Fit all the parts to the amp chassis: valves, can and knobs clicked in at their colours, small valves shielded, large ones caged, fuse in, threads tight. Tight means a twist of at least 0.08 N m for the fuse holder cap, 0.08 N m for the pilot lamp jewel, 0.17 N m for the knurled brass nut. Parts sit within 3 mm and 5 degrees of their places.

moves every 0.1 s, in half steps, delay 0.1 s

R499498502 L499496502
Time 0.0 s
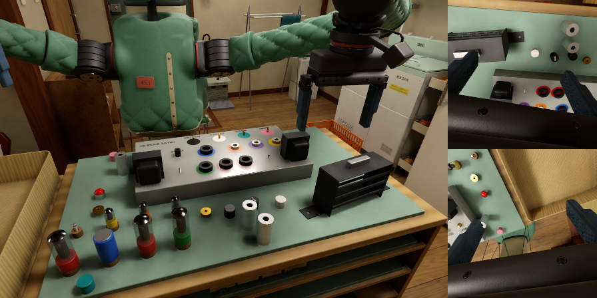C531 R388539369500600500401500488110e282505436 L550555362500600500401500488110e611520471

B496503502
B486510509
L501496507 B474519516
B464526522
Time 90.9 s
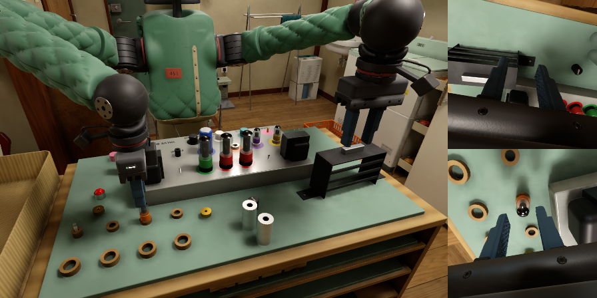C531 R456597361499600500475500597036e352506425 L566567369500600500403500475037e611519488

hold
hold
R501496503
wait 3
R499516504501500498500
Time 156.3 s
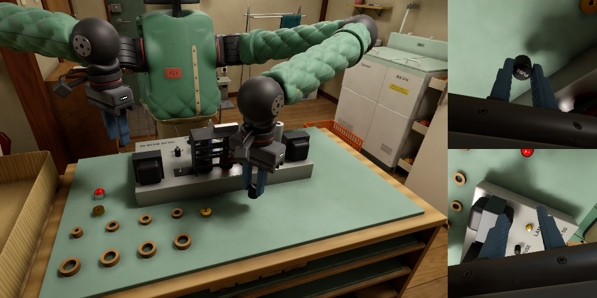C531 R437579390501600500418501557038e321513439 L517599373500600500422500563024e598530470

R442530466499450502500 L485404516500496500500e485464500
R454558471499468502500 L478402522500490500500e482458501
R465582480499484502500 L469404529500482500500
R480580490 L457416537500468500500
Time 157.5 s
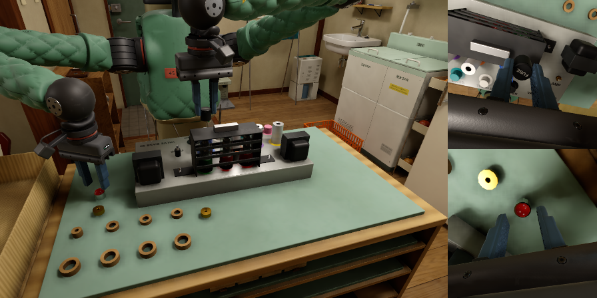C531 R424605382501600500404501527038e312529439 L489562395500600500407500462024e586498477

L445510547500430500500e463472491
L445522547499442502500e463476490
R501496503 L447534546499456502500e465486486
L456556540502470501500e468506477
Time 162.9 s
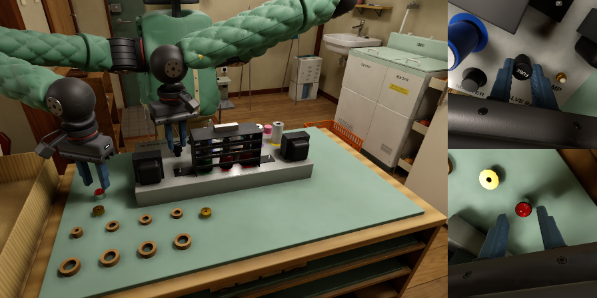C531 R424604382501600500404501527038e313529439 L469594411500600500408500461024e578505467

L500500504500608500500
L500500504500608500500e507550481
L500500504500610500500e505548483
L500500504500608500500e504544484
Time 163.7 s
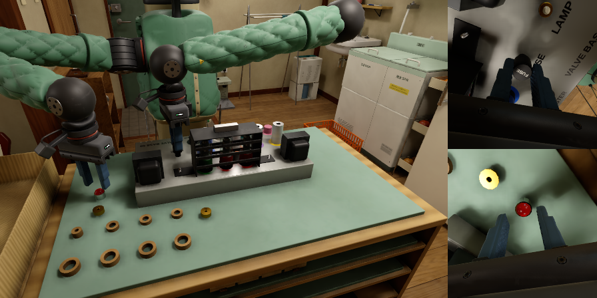C531 R424604382501600500404501527038e313529439 L469594411500600500468500595024e583521463

L500500504500608500500e501538487
L500500504500608500500
L502500505500610500500e501542487
L502500505502612501500e500538489
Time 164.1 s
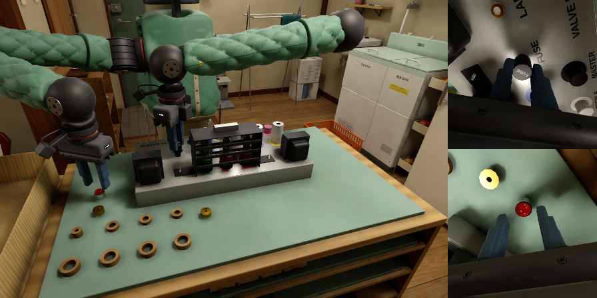C531 R424604382501600500404501527038e313529439 L469594411501600500546500589024e584527461

L502500505500608500500
L502500505500608500500e499534491
L502500505502608501500
L503500503500608500500e497532490
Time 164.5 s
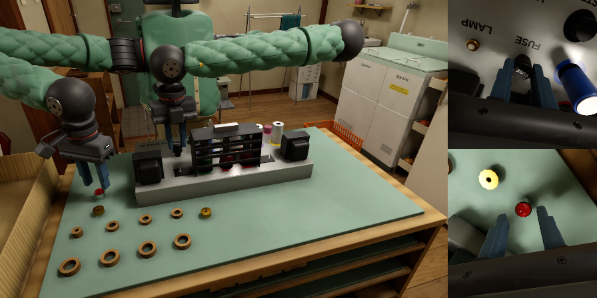C531 R424604382501600500404501527038e313529439 L469594411501600500597500526024e585533460

L503500503500610500500
L503500503500606500500e497528492
L503500503500592500500
L503500503501570498510
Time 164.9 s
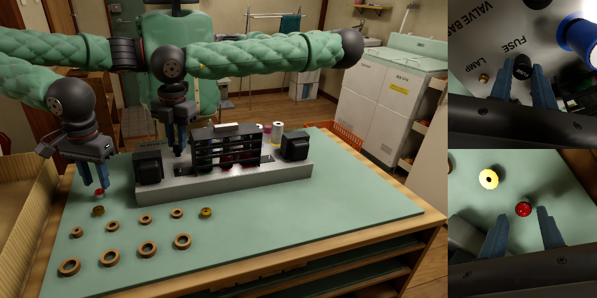C531 R424604382501600500404501527038e313529439 L469594411500600499585500448024e586538459

L501500503500514500508
L501500503500458500500e493500495
L501498503500420500500e491488496
L501494503500402500500
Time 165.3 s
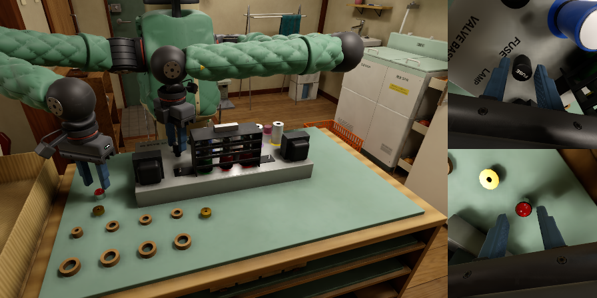C531 R424604382501600500404501527038e313529439 L469595411500600500578500437033e586539459

L501496503500396500500e492486499
L501498503500394500500
L501496503500394500500e492484499
L501496503500394500500
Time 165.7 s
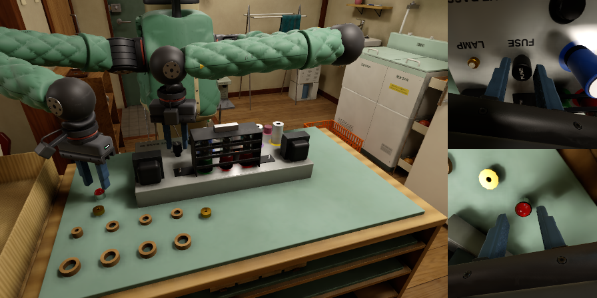C531 R424604382501600500404501527038e313529439 L469595411501600500600499509032e585535460

L501496503500394500500e492484499
L501496503500394500500
L501496503500392500500e491478501
L501498503500394500500
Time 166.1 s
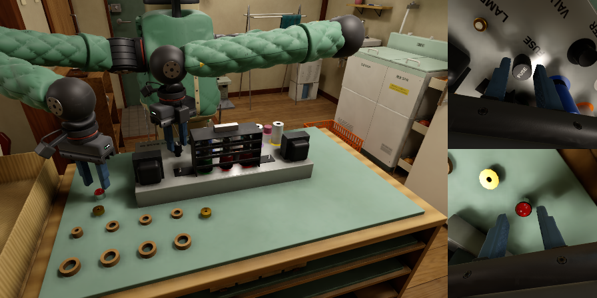C531 R424604382501600500404501527038e313529439 L469594411500600500562499578032e584529461

L501496503500396500500e491480501
L501498503500392500500
L501496503500396500500e489482500
L501498503500396500500
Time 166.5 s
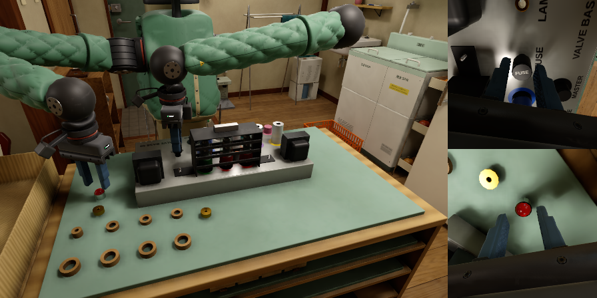C531 R424604382501600500404501527038e313529439 L469594411500600501486499599032e583523462

L501496503500394500500e488476502
L501496503500392500500
L501496503500396500500e487476501
L501498503500396500500
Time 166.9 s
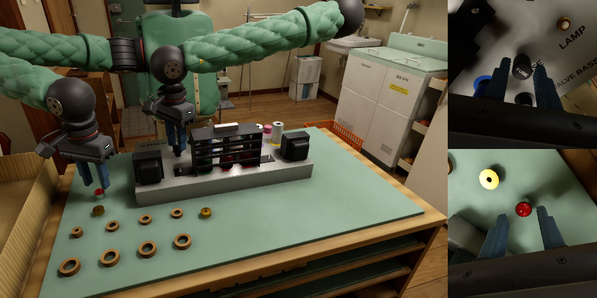C531 R424604382501600500404501527038e313529439 L469594411500600501419499558032e582516464

L501496503500392500500e484472502
L501496503500396500500
L501496503498392499500e480470503
L501498503500394500500e477466504
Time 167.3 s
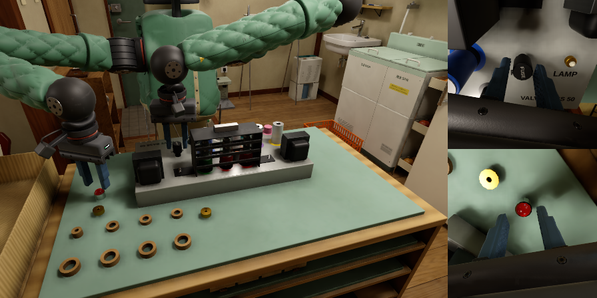C531 R424604382501600500404501527038e313529439 L469594411500600501402500483032e579508466

L502498501500394500500
L502496501500394500500e474468505
L501496503498394499500
L501496503498396499500e470464505
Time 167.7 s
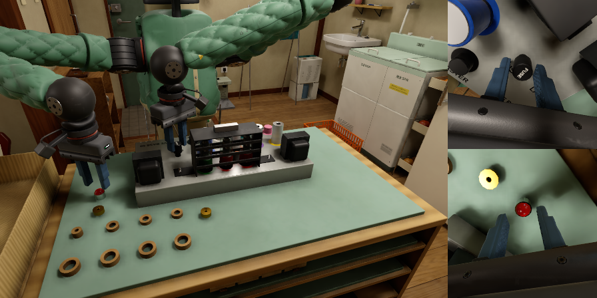C531 R424604382501600500404501527038e313529439 L469595411500600500444500417032e575499468

L501496503499410502500
L501496503499428502500e476478501
L501498503500460500500
hold
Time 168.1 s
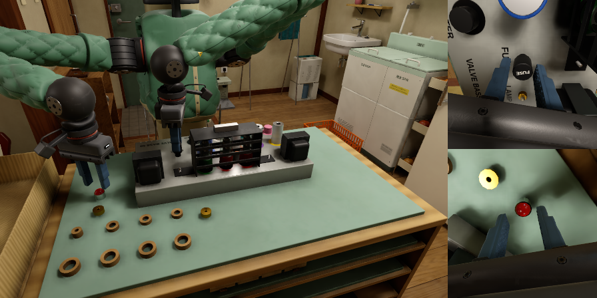C531 R424604382501600500404501527038e313529439 L469594411500600500509500400032e570490471

hold
hold
hold
L501496503500528500484
L501498503500560500500
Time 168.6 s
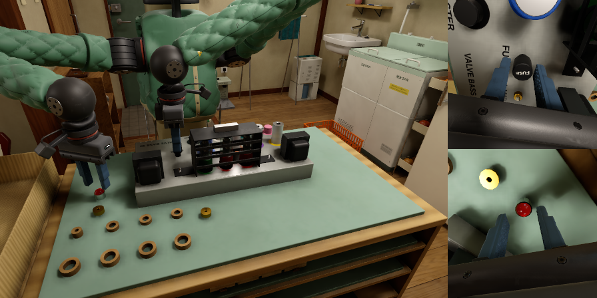C531 R424604382501600500404501527038e313529439 L469595411500600500515500401032e569489471

L503498503500582500500e520548478
L503498503500598500500
L501496503500604500500e520554478
L501496503499604502500
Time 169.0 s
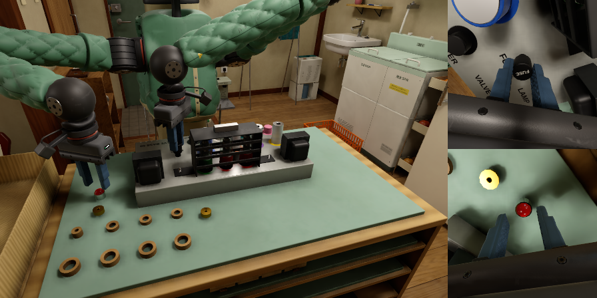C531 R424604381501600500404501527038e313529439 L469595411500600500457500410024e574497469

L501496503499604502500e516552481
L501496503500604500500
L501496503500606500500e512552481
L501496503499604502500e510546485
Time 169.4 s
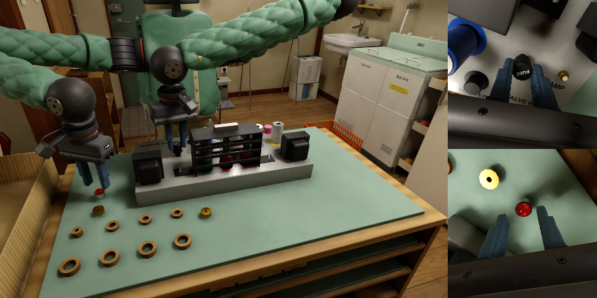C531 R424604382501600500404501527038e313529439 L469595411500600500405500468024e578507466

L501496503500604500500
L501496503500606500500e507548483
L501496503501604503500
L501496503500604500500e504542484
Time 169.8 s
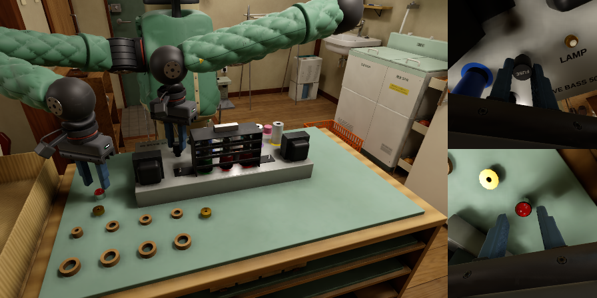C531 R424604382501600500404501527038e313529439 L469595411500600500411500545024e581515464

L501496503500604500500
L501496503502606501500e502540486
L501496503502608501500
L500496504500604500500e500534489
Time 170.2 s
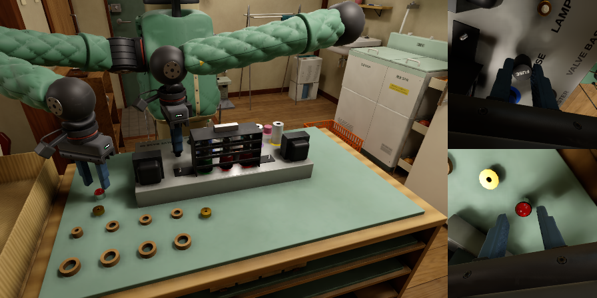C531 R424604382501600500404501527038e313529439 L469595411500600500471500596024e583522462

L500496504500604500500
L500496504502606501500e498534488
L500496504502606501500
L500496504500606500500e498534488
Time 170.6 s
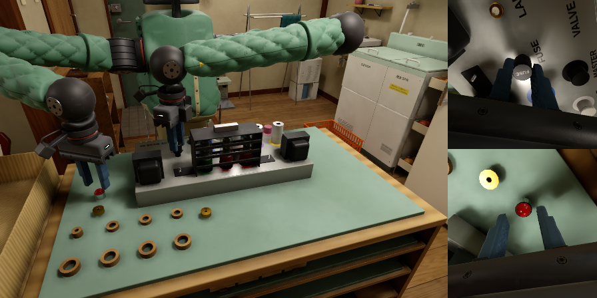C531 R424604382501600500404501527038e313529439 L469595411500600500548500588024e584528461

L500496504500606500500
L500496504500604500500e496530490
L500496504500604500500
L500496504500606500500e497526492
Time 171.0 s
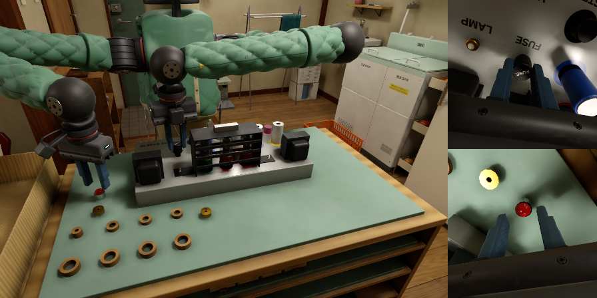C531 R424604382501600500404501527038e312529439 L469595411500600500596500527024e585534460

L501496503500604500500
L501496503501604498500e495524491
L503496503500592500500
L501496503500568500510
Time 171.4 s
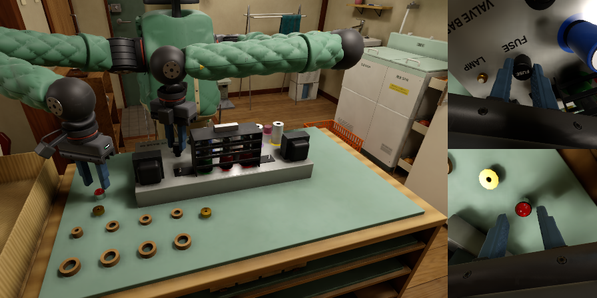C531 R424604382501600500404501527038e312529439 L469595411500600499591500459024e585538459

L503496503501512498507
L503496503500456500500e493494497
L500498504500418500500
L499496502500402500500e493490497
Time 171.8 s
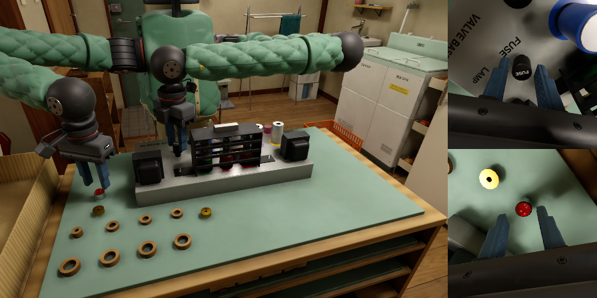C531 R424604382501600500404501527038e313529439 L469595411500600500580500440033e586539459

L499496502500398500500
L501498503500394500500e494484500
L503498503500394500500
L501494503500394500500e492482499
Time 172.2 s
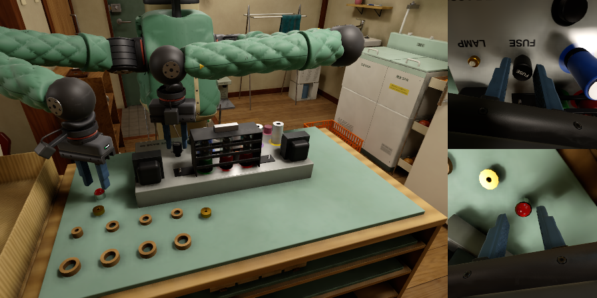C531 R424604382501600500404501527038e313529439 L469595411500600500599500513031e585535460

L501498503500396500500
L501498503500394500500e492484499
L501498503500392500500
L501496503500392500500e491480501
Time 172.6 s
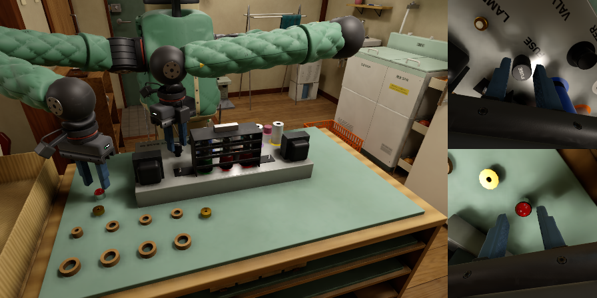C531 R424604382501600500404501527038e313529439 L469595411500600500567499574031e584529461

L501496503500394500500
L501496503500394500500e489480500
L501496503500394500500
L501496503500396500500e488476502
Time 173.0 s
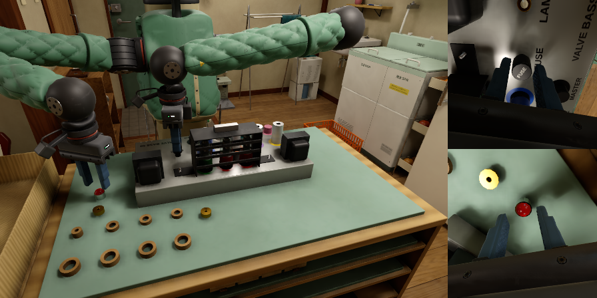C531 R424604382501600500404501527038e313529439 L469595411500600501482499598031e583523462

L501498503500394500500
L502496501500392500500e487476501
L501496503500394500500
L501496503500396500500e486472503
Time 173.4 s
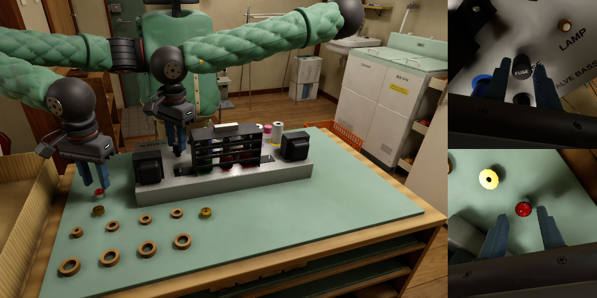C531 R424604382501600500404501527038e313529439 L469595411500600501417499555031e582516464

L501498503500392500500
L502496501500392500500
L501498503500396500500e481470503
L501496503500394500500
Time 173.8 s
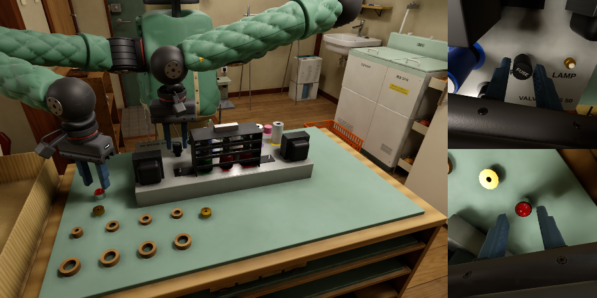C531 R424604382501600500404501527038e313529439 L469595411500600500402500479031e579509465

L501496503498394499500e477466504
L501496503500394500500
L501496503500394500500e472464506
L501498503500396500500
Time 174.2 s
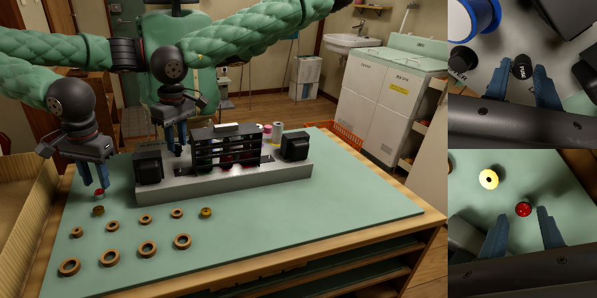C531 R424604382501600500404501527038e313529439 L469594411500600500447500415031e575499468

L501496503498408499500
L504496501500430500500e476478501
L502496501500458500500
L501496503
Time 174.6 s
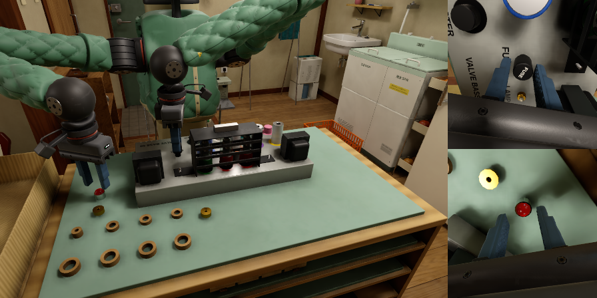C531 R424604382501600500404501527038e313529439 L469595411500600500513500401031e570491471

hold
hold
L501498503499530502485
L501498503499560502500
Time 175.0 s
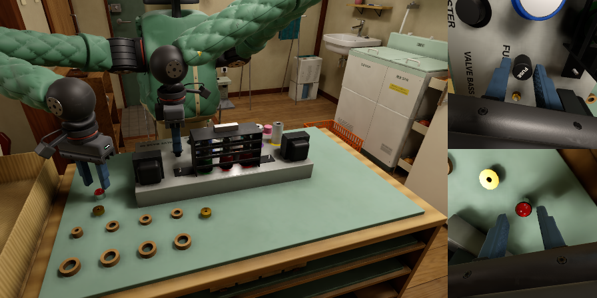C531 R424604382501600500404501527038e313529439 L469594411500600500519500402031e569489471

L501498503500584500500e520550478
L501498503500598500500
L501498503500606500500e520558476
L501498503500606500500e517552479
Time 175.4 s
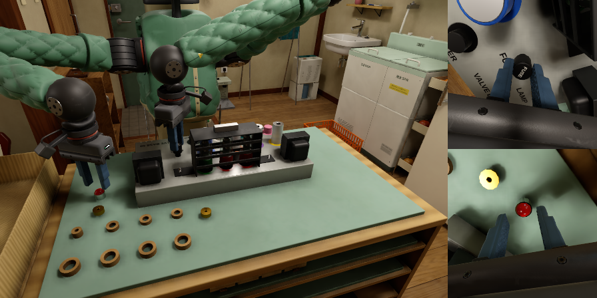C531 R424604382501600500404501527038e313529439 L469594411500600500461500408024e574498469

L501498503500606500500
L501498503499606502500e515554480
L501498503499608502500
L501498503500608500500e509548482
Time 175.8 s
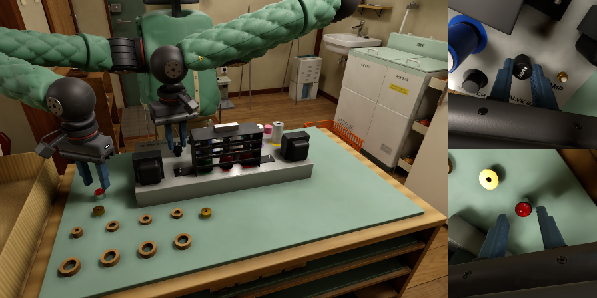C531 R424604382501600500404501527038e313529439 L469594411500600500407500464024e579507466

L501498503500604500500
L501498503500606500500e507546483
L501498503500606500500
L501498503500606500500e503540486
